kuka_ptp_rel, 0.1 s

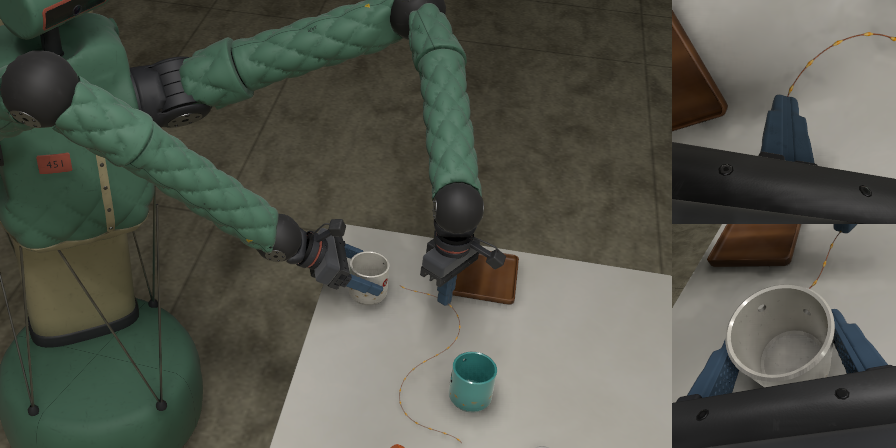R joints 130 -14 -130 101 158 17 161, 637 448 868, 26 83 -50, 95 -30 0, 74. L joints -39 123 29 97 114 -74 -136, 755 540 879, 0 0 -100, 37 -93 0, 0. Torso joints 454. Camera 1862 -239 2110, -70 35 -62, 42 91 3

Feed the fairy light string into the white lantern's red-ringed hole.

R: GRIP(64.5)
L: PTP_REL {A1 -0.28, A2 0.33, A3 0.14, A4 -0.25, A5 0.21, A6 0.09, A7 0.34}
L: GRIP(0.4)
